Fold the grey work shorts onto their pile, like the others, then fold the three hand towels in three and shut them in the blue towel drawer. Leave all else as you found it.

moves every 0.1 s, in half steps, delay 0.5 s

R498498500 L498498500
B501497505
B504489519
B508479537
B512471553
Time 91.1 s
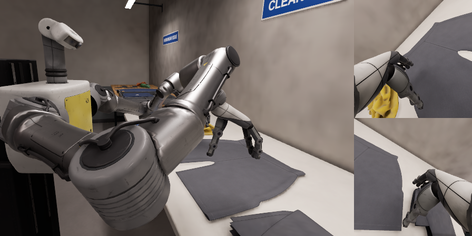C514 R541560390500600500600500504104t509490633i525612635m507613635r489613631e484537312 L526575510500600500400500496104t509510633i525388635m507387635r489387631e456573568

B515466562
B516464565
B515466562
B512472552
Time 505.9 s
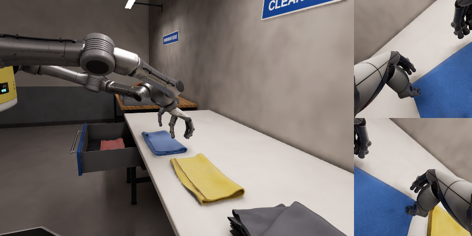C514 R507586496494600499594506534050t513518634i525584635m506584636r489584632e437497425 L489586542495600498406495467050t513482634i525416636m506416635r488416631e381532562

R500534498 L500534500500500502500e510508479
R500536498500500502500 L500538500500500502500e510508477
R500534500500500502500 L500534500
R500530500500500502500 L498530498498500502500
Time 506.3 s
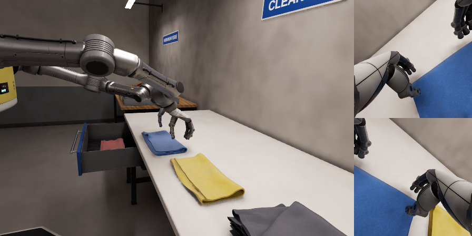C514 R507587496495600499594505534050t513518634i525584635m506584636r489584632e437498425 L489587542495600498406495467050t513482634i525416636m506416635r488416631e381533562

R500522498 L498522498
R498514498 L498512500
L496506500
hold
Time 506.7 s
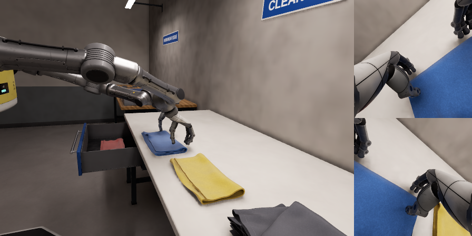C514 R508594496493600498594507534050t513518634i525584635m506584636r489584632e436505427 L489594542493600498406493467050t513482634i525416636m506416635r488416631e382535559

L498502500
hold
R496504498t500502501i500498500m500498500r500498500 Lt501496500i500502500m500502500r500501500
R494504497t501505501i500495500m500494500r500495500 L494504497t501493500i500505500m500505500r500505500
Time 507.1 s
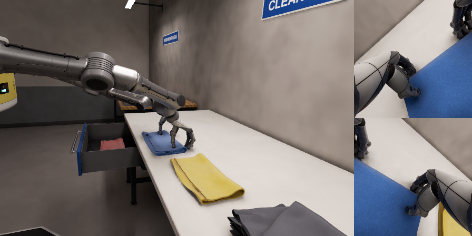C514 R508599496492600498594509534051t513517634i525584635m506584636r489584632e435510429 L490599542492600497406491467050t513482634i525416636m506416635r488416631e383536556

R492506497t501505500i500495500r500495500 Li500505500
R492508497t501505500i500495500m500494500r500495500 L494506497i500505500m500505500r500505500
R492510497t501505500i500495500m500494500r500494500 L494508497t501494500i500505500m500505500r500505500
R492508497i500495500m500494500r500494500 L494508497i500506500m500505500r500505500
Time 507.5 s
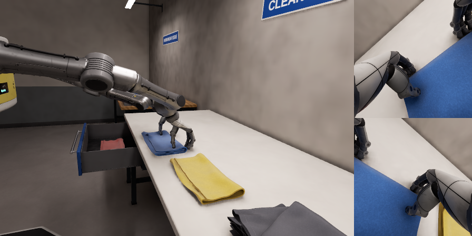C514 R508599496492600498594509534050t513517634i525584635m506584636r489584632e435511430 L490599542492600497406491467050t513482634i525416636m506416635r488416631e383536556

R492508497t501505500i500495500m500494500r500494500 L492508497t501495500i500506500m500505500r500505500
R492510497t501505500i500495500m500494500r500494500 Lt501494500i500506500m500505500r500505500
R492508497t501505500i500495500m500494500r500494500 L494508497t501494500i500506500m500505500r500504500
R492508497t501505500i500494500m500494500r500494500 L494508495t501494500i500506500m500505500r500505500
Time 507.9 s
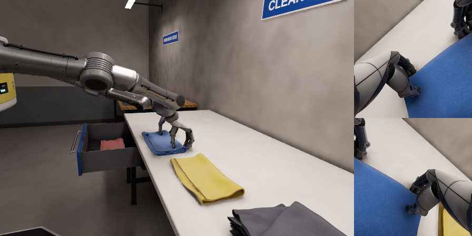C514 R508599496492600498594509534042t514520634i525578636m506578636r489579632e435511429 L489599542492600497406491467041t514479634i525422636m506421635r488421631e383537556

R492510499t501505500i500494500m500494499r500494500 L492508495t501493500i500507500m500505500r500505500
R492510499t501506500i500494500m500493499r500494500 L492508497t501493500i500507500m500505500r500505500
R490510499t501506500i500494500m500493499r500494500 L492508497t501493499i500508499m500506499r500505500
R490510497t500502499i500493499m500493499r500494500 L492510497t501497500i500509499m500506500r500505500
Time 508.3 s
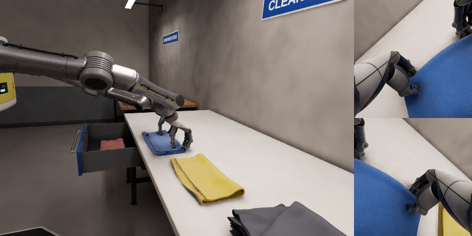C514 R507599496492600497594509534031t514524634i525572636m506570636r489571632e435510429 L488599541492600497406491467031t514475635i525428636m506428635r489427631e382537557

R490510497t500501500i500492499m500497499r500494499 L492510497i499509499m500506500r500505500
R490510497i499492499r500493499 L492510497i499504499m500506500r500505500
R490510495i499492499r500494500 L492510497t500498499m500508498r500505500
R490510495t501509499i499493498m500495498r500497500 L490510497m500508498r500505500
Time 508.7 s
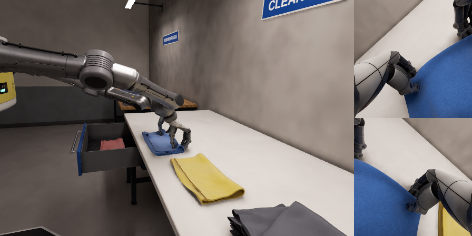C514 R506599495492600498594509534023t515526634i525565636m506565636r489563632e436509428 L487599541492600497406491467022t515471635i525434637m506433636r489433631e381537558

R490510495t502522495i497488495m500491497r500498500 L490510497t501495499i499505498m500504498r500506500
Rt504532490i496482492m499488495 Lt502485497i498511497m499505497r500505500
Rt504534488i496480491m499488494 Lt503474492i497516494m499508495
Rt504533488m499488494r500498499 Lt504468488i496520492m499511495
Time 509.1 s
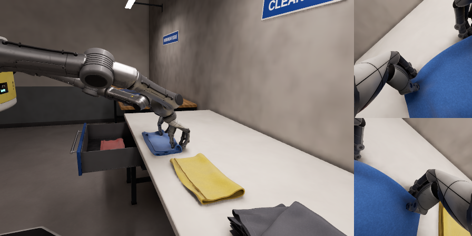C514 R505599495492600498594509534020t514525635i526561637m507563637r489556631e436508427 L487599541492600497406492467016t515470635i525439637m507438637r489439631e381538559

Rt503529490m499489495 Lt503470488
Rt503530489i492486494 Lt503472489
Rt503530489m499488495 Lt503471489i500516493r500502500
Rt503531489i492485494m500488495 Lt503471489i500517493m499510496
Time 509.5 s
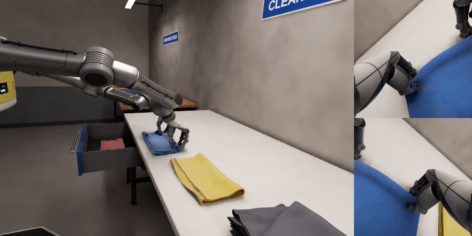C514 R504599495492600498594509534016t515528634i525559636m507562637r489554632e436507427 L486599540492600497406492467013t515469634i525439636m507440636r489446632e380538559

Rt503529489i493484493m500490496 Lt503471488m499510495
Rt503529489i494482492r500499500 Lt503470488i501518492m500511495
Rt503530489m499489495 Lt503470488r500501499
Rt503530489i491485493 Lt503470488
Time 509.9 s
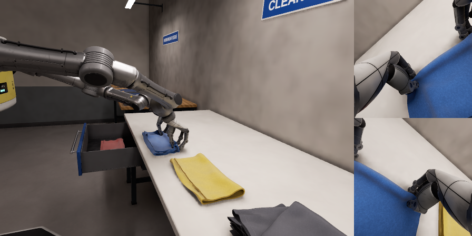C514 R504599495492600498594509534009t516532634i529555635m506559636r489553632e436507427 L485599540492600497406491467006t516464633i521443635m506442636r489447632e380538559

Rt503530489i493483493 Lt503469488i494515493
Rt503530489 Lt504469488i492514494m499512494
Rt504531488i492482492m500488495 Lt504469488
R496508496t504531488i495480491 L496504500t504469488i494516493
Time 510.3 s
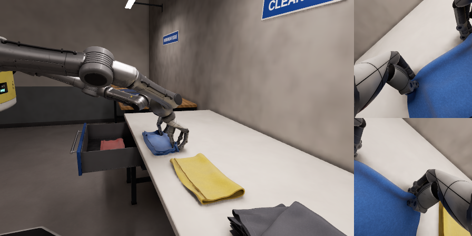C514 R504599495492600498594509534004t516534633i529553635m506557636r489552632e436507427 L486599540492600497406492467005t516464634i521444635m506442636r488448632e380538559

R494502495t504532488 L494500499t504469488i500519492
R492492495500500498500t504532488 L492490499502498498500t504468488
R488480495500500496500t504532488m501489494 L490478499502498496500t504468488m497512495
R487470493501500494500t504532487m501488494 L488468497503500494500t504468487
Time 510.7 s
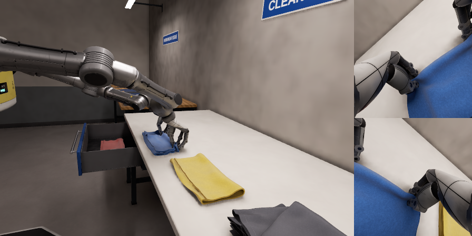C514 R504599495492600498594508534005t516534634i525555636m505556636r489552632e436507427 L486599540492600497406492467005t516464634i527446635m508442636r488447632e380538559

R485462493501502494500t504532487 L486462497t504468487i497520491m498513494
R481460492502502496500t504532487 L482462494500500496500t504468487
R481460492502500496500t504533487 L482462496500500496500t504468486e496486518
R481462492500500496500t504533487e498460498 L482464494502500496500t504467486
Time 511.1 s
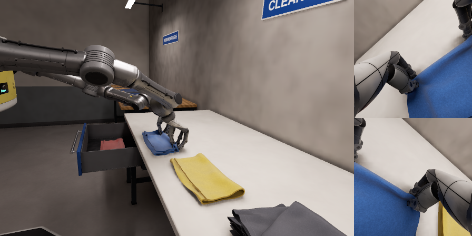C514 R504598495492600498594508534004t516534634i525554636m504555636r489552632e437505426 L485598540492600497406492467004t516464634i523445636m508443636r488447632e380538560

R481464492500500496500t504533487 L482464494502500496500t504467486
R478468494500500496500t504533487 L482470494500500496500t504467486
R480474494t504533487 L482474496t504467486
R484480495500500498500t504533487 L486480497500500498500t504467486
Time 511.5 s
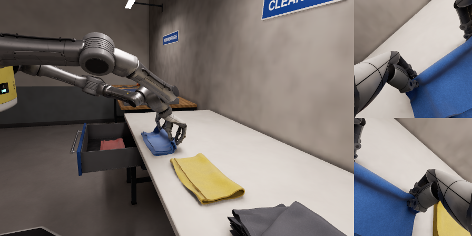C514 R501592494496600499594504533004t516534634i525554636m506555637r489552632e437495423 L483591539496600499406496466004t516464635i524445636m507443637r488448631e377537565

R490488495t504533487 L490488497t504467486
R494494497t504533487 L494494497t504467486m499513493
Rt504533487 Lt504467486
Rt504533487 Lt504467486
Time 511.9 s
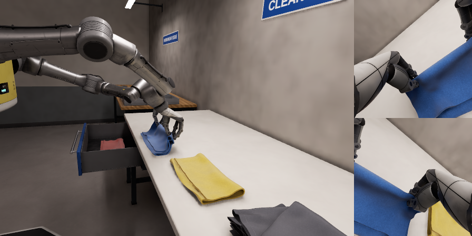C514 R498585493499600500594501533004t516534634i525554636m506555637r489552632e436485422 L480585538499600500406499466004t516464635i525445636m507443637r488448631e375535569

R496498498t504533487 Lt504467486
R496496498t504533487 L498496500t504467486
R494490497t504533487 L496490500t504467486
R492480497t504533487 L494480497t504467486
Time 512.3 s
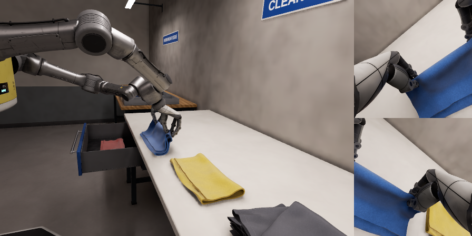C514 R496582492500600500594500533004t516534634i525554636m506555637r489552632e436481421 L478582538500600500406500466004t516464635i525445636m507443637r488448632e374535571

R486464495t504533487 L490464497t504467486
R478450494t504532487 L484450495t504467486
R471440489t504533487 L477442492t504467486
R465438487t504533487 L469440489t504467486
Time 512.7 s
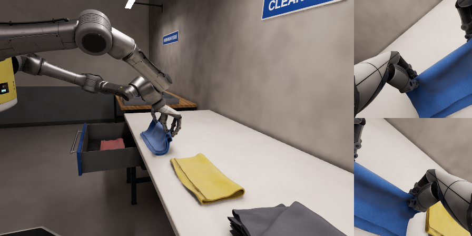C514 R496582492500600500594500533004t516534634i525554636m506555637r489552632e436481421 L478582538500600500406500466004t516464635i525445636m507443637r488448632e374535571

R459442486t504533487 L465442489t504467486e496472518
R453448486t504532487 L459446486500502502500t504467486
R447450481498500504500t504533487 L449450483500502504500t504467486
R440454478497500506500t504533487e482454476 L442454479499500506500t504467486
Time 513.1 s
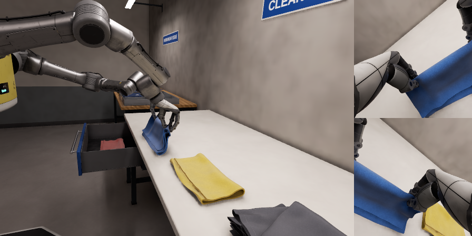C514 R493574491500600500594500533004t516534634i525554636m506555637r489552632e435475419 L476574537500600500406500466004t516464635i525445636m507443637r488448632e374532572

R436462476t504533487e482458478 L436462478t504467486
R432474476498500504500t504533487e484464480 L432474476500500504500t504467486
R432486476497500506500t504533487e487474485 L432486478497500506500t504467486
R434496478497500506500t504533487e489480487 L434496478497500508500t504467486
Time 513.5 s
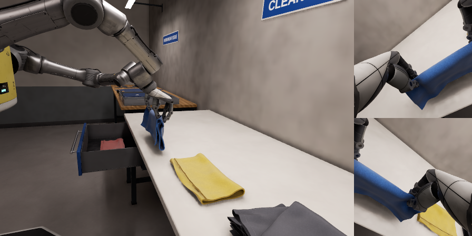C514 R485563488500600500594500533004t516534634i525554636m506555637r489552632e432463414 L469562534500600500406500467004t516464635i525445636m507443637r488448632e372527577

R432502476497498506500t504533487e491484489 L434502476497500508500t504467486
R432504476497498506500t504533487e491484491 L432504476t504467486
R436502476497500506500t504533487 L436504476499502506500t504467486
R442504481497500506500t504533487 L442504479499502506500t504467486
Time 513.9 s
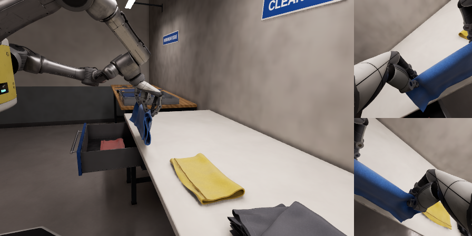C514 R472556483498600500594502533004t516534634i525554636m506555637r489552632e428453409 L455556530498600499406498466004t516464635i525445636m507443637r488448632e369525581

R457502486t504533487 L457504486499500506500t504467486
R473502490t504533487 L475504492t504467486
Rt504533487 L488500495t504467486
R496500498t504533487 Lt504467486
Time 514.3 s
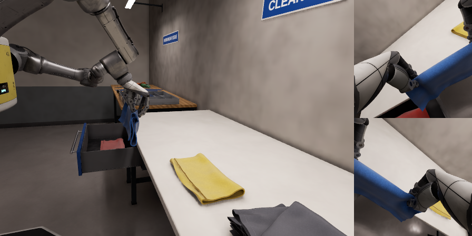C514 R458556479494600499594506534004t516534634i525554636m506555637r489552632e425447406 L442556525495600498406495466004t516464635i525445636m507443637r488448632e366527584

R498500500500500502500t504533487 Lt504467486
Rt504533487 Lt504467486
Rt504533487 Lt504467486
Rt504533487 Lt504467486
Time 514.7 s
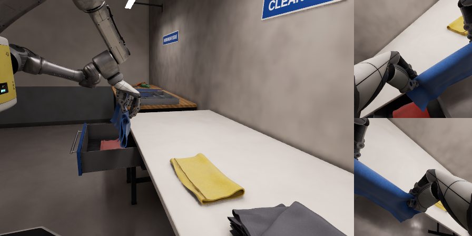C514 R451557476492600498594508534004t516534634i525554636m506555637r489552632e423445405 L434557522493600498406492466004t516464635i525445636m507443637r488448632e364529585

Rt504533487 Lt504467486
Rt504533487 Lt504467486
Rt504533487 Lt504467486
Rt504533487 Lt504467486
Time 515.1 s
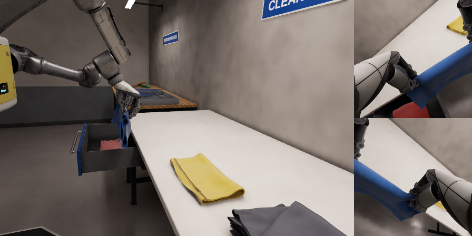C514 R451557476492600498594509534004t516534634i525554636m506555637r489552632e423445405 L434557522492600498406492466004t516464635i525445636m507443637r488448632e364529585

Rt504533487 Lt504467486
Rt504533487 Lt504467486
Rt504533487 Lt504467486
Rt504533487 Lt504467486
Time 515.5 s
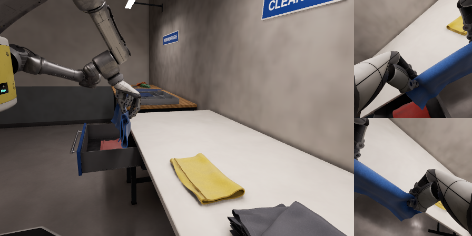C514 R451557476491600498594509534004t516534634i525554636m506555637r489552632e423445405 L434557522492600498406492466004t516464635i525445636m507443637r488448632e364529585

Rt504533487 Lt504467486
Rt504533487 Lt504467486
Rt504533487 Lt504467486
Rt504533487 Lt504467486 B500503500
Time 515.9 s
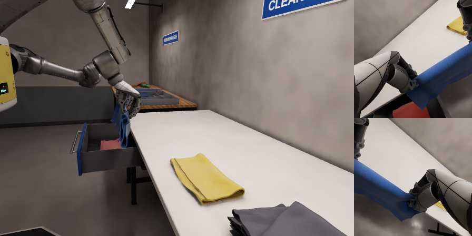C514 R451557476491600498594509534004t516534634i525554636m506555637r489552632e423445405 L434557522492600498406492466004t516464635i525445636m507443637r488448632e364529585

Rt504533487 Lt504467486 B500511500
R496498500t504533487 Lt504467486 B500522500
Rt504533487 Lt504467486 B500533500
Rt504533487 L495500510498500500500t504467486 B500543500
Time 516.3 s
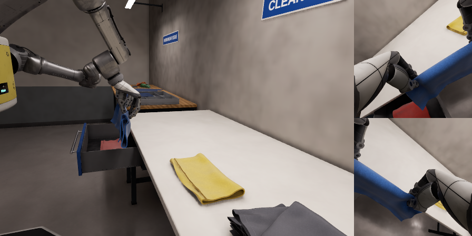C514 R451557476491600498594509534004t516534634i525554636m506555637r489552632e423445405 L434557522492600498406492466004t516464635i525446636m507443637r488448632e364529585

Rt504533487 Lt504467486 B500551500
Rt504533487 Lt504467486 B500558500
Rt504533487 Lt504467487 B500563500
Rt504533487 Lt504467487 B500567500
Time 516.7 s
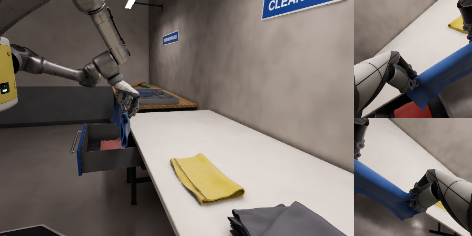C514 R449557481491600498594509534004t516534634i525554636m506555637r489552632e422445409 L433557527492600498406492466004t516464635i525445636m507443637r488448632e363529589

Rt504533487 Lt504467486 B500570500
Rt504533487 L496498502t504467486 B500570500
Rt504533487 Lt504467486 B500569500
Rt504533487 Lt504467486 B500566500
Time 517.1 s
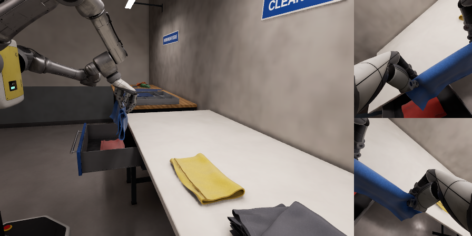C514 R441557502491600498594509534004t516534634i525554636m506555637r489552632e415445428 L425557549492600497406492466004t516464635i525445636m507443637r488448632e356529608

Rt504533487 Lt504467486 B500562501
Rt504533487 Lt504467486 B500556501
Rt504533487 Lt504467486 B500548500
Rt504533487 Lt504467486 B500539500
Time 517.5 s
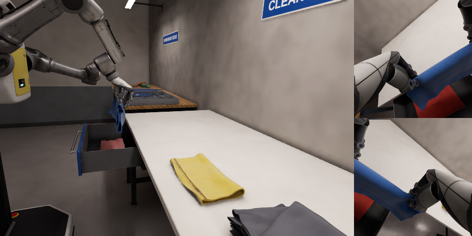C514 R431557530491600497594509534004t516534634i525554636m506555637r489552632e406445455 L415557576492600497406491466004t516464635i525445636m507443637r488448632e346529635

Rt504533487 Lt504467486 B500529500
Rt504533487 Lt504467486 B500518500
Rt504533487 Lt504467486 B500508500
Rt504533487 Lt504467486
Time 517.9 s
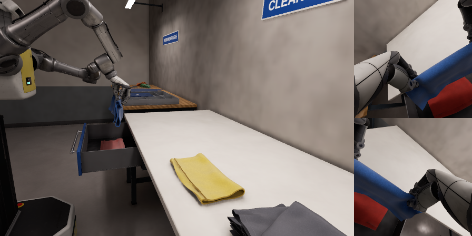C514 R423557554492600497594509534004t516534634i525554636m506555637r489552632e397445480 L407557600492600497406491466004t516464635i525445636m507443637r488448632e337529660

Rt504533487 Lt504467486
Rt504533487 Lt504467486
Rt504533487 Lt504467486
Rt504533487 Lt504467486
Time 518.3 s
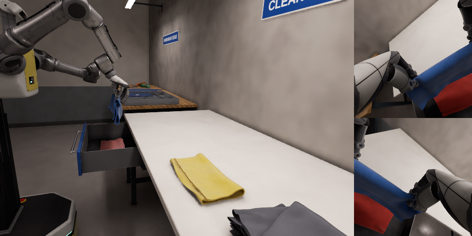C514 R419557564492600497594509534004t516534634i525554636m506555637r489552632e393445492 L403557610492600497406491466004t516464635i525445636m507443637r488448632e333529672

Rt504533487 Lt504467486
Rt504533487 Lt504467486
Rt504533487 Lt504467486
Rt504533487 Lt504467486
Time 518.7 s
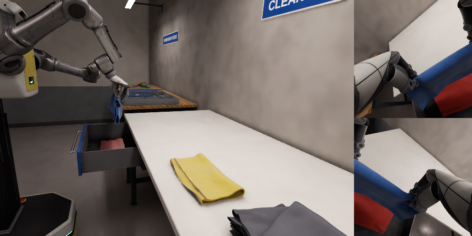C514 R420557564491600498594509534004t516534634i525554636m506555637r489552632e392445492 L403557610492600497406491466004t516464635i525445636m507443637r488448632e333529672

Rt504533487 Lt504467486
R494500497t504533487 L494500497t504467486
R490504497t504533487 L490502497t504467486
R480510494t504533487 L480510494t504467486
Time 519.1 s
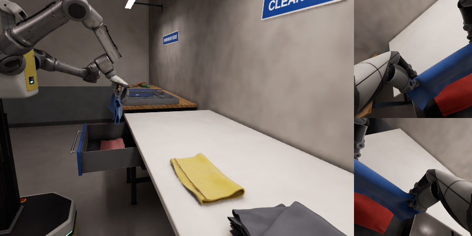C514 R420557564491600498594509534004t516534634i525554636m506555637r489552632e392445493 L403557610492600497406491466004t516464635i525445636m507443637r488448632e333529672

R471516489t504533487 L471518491500500502500t504467486
R461524486500500502500t504533487 L461526486t504467486
R455532484t504533487 L455532484t504467486
R455536484498500502500t504533487 L455536484500502502500t504467486m498513494
R457538486498500502500t504533487 L457538486t504467486
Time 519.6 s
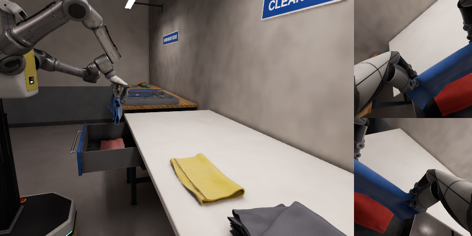C514 R419557564491600498594509534004t516534634i525554636m506555637r489552632e392445493 L403557610492600497406491466004t516464635i525445636m507443637r488448632e333530672

R459540486498500502500t504533487 L459540488498500504500t504467486
R461542486498500502500t504533487e514526521 L463542489t504467486
R465542487t504533487e514530521 L465542487t504467486
R469544489500500502500t504533487e516536518 L469544489t504467486
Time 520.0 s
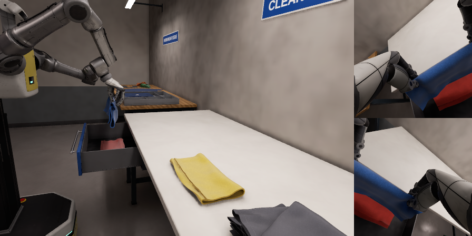C514 R412563561491600498594510534004t516534634i525554636m506555637r489552632e393447493 L395563607491600497406491466004t516464635i525445636m507443637r488448632e330534673

R469546489t504533487 L469546489t504467486
R471548489500500500500t504533487 L471548489t504467486
R471552489500500498500t504533487 L473552490t504467486e478526498
R473554490t504533487 L473554490t504467486
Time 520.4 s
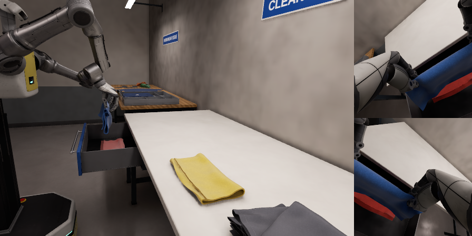C514 R404571558489599496594511533004t516534634i525554636m506555637r489552632e396452497 L387571604490599496406489466004t516464635i525445636m505444637r488448631e326541673

R475554490t504533487 L477554492t504467486
R479554492t504533487 L479556492t504467486
R484554495500500498500t504533487 L484556495500500498500t504467486
R488556495t504533487 L488556497t504467486
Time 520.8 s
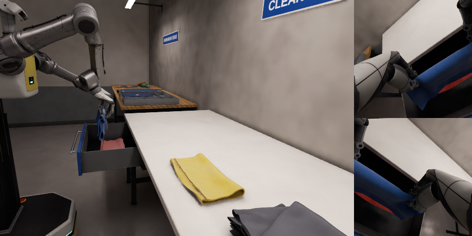C514 R398581556489599496594512533004t516534634i525554636m506555637r489552632e400460500 L381581602490599496406489466004t516464635i525445636m505444637r488448631e321547672

R494556497500500498500t504533487e511558517 L496554500500500498500t504467486e482518496
R504556500502500496500t504533487e509554515 L504554500502500498500t504467486e488514497
R512556503t504533487 L510554503502500496500t504467486
R516552503503500494500t504533487 L516552505501500494500t504467486
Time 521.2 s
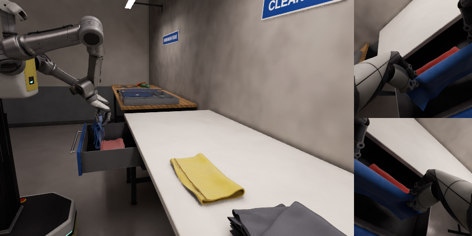C514 R393593554489599496594512533004t516534634i525554636m506555637r489552632e404472504 L376593600489599496406489467004t516464635i525445636m505444637r488448631e316554671

R522546506503500492500t504533487 L521548508501500492500t504467486
R531542509503500492500t504533487 L529544511503500492500t504467486m501513493
R537540511503500492500t504533487 L537540511503500492500t504467486
R537540511503500492500t504533487 L539538514503500490500t504467486e505504492
